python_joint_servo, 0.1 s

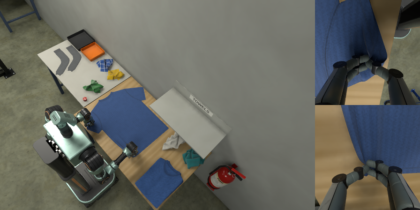R joints -6 5 113 5 -104 2, 385 -256 15, 4 0 -100, 100 0 4, 0, tips 0 -4 141, 12 6 143, -12 6 143. L joints -25 1 128 1 -103 1, 277 241 14, 0 0 -100, -100 0 0, 0, tips 0 4 141, 12 -5 143, -12 -6 143. Torso joints 761. Base. Camera -6 -703 1944, 41 30 -86, 72 -69 10
right.servo_j([-0.111, 0.081, 1.969, 0.081, -1.817, 0.028])
right.gripper.move(0.000)
right.move_thumb(0.000, -0.004, 0.141)
right.move_index(0.012, 0.006, 0.143)
right.move_middle(-0.012, 0.006, 0.143)
left.servo_j([-0.434, 0.019, 2.233, 0.016, -1.797, 0.015])
left.gripper.move(0.000)
left.move_thumb(0.000, 0.004, 0.141)
left.move_index(0.012, -0.005, 0.143)
left.move_middle(-0.012, -0.006, 0.143)
torso.move(0.761)
base.move(0.000, 0.000, 0.000)

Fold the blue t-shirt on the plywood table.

right.servo_j([-0.111, 0.080, 1.961, 0.080, -1.809, 0.028])
right.move_thumb(0.000, 0.017, 0.127)
right.move_index(0.012, -0.012, 0.134)
right.move_middle(-0.012, -0.013, 0.134)
left.servo_j([-0.432, 0.019, 2.224, 0.016, -1.792, 0.014])
left.move_thumb(0.000, -0.018, 0.127)
left.move_index(0.012, 0.011, 0.134)
left.move_middle(-0.012, 0.012, 0.134)
